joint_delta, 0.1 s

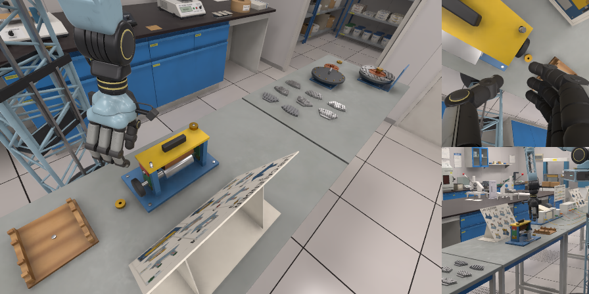R joints 40 59 13 134 55 -24 7, 395 -218 180, -6 -15 -99, -4 -99 15, 43, tips 0 -34 176, 30 32 178, 0 32 178, -30 32 178. Torso joints 883. Camera 700 -562 626, -8 70 -71, 97 20 9

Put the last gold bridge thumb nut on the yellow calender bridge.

R552548487461427522459501t500500500i500501500m500500500r500500500
